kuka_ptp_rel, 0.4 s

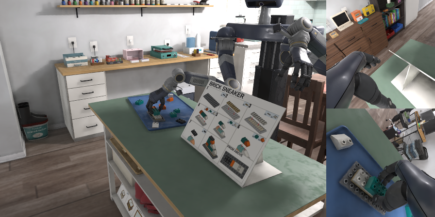R joints -44 52 68 85 -57 -64 -14, 575 -262 42, -9 -28 -96, 95 -32 1, 25, tips 13 26 124, 22 66 125, 4 66 125, -10 43 56, -22 42 51. L joints 75 87 -49 117 61 -108 87, 439 369 315, 34 -17 -93, -56 -83 -5, 96, tips 15 12 123, 21 -106 124, 4 -106 125, -13 -107 122, -28 -104 102. Torso joints 530. Base. Camera 1365 814 569, -58 -73 -36, -79 62 -1

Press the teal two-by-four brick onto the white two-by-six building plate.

R: PTP_REL {A1 -0.13, A2 3.23, A3 -1.04, A4 1.64, A5 -2.27, A6 -2.49, A7 -0.97}
R: GRIP(33.3)
R: SET_thumb({thumb_x -2.8, thumb_y -26.2, thumb_z 7.4})
R: SET_index({index_x 1.4, index_y 16.0, index_z 3.1})
R: SET_middle({middle_x -1.9, middle_y 15.6, middle_z 4.2})
L: PTP_REL {A1 0.58, A2 -0.18, A3 0.46, A4 0.36, A5 0.31, A6 -0.06, A7 -0.26}
